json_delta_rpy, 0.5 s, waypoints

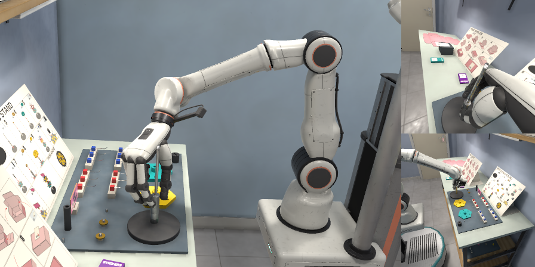R 531 140 109, -20 25 -95, 74 67 2, 30, tips 21 41 177, 34 92 178, 9 92 177, -14 57 94, -31 56 84. Base. Camera 543 1111 721, -11 -91 -40, -99 8 9

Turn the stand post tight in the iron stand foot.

{"arm": {"position": {"x": 1.8, "y": -0.2, "z": -1.4}, "rotation": {"roll": 0.2, "pitch": 0.7, "yaw": 44.8}, "thumb": {"thumb_x": 0.0, "thumb_y": 0.1, "thumb_z": 0.0}, "index": {"index_x": 0.0, "index_y": -0.3, "index_z": -0.1}, "ring": {"ring_x": 0.0, "ring_y": -0.2, "ring_z": -0.3}, "little": {"little_x": 0.5, "little_y": 0.0, "little_z": -0.7}}, "base": {"forward": 0.0, "left": 0.1, "turn_left": 0.0}}
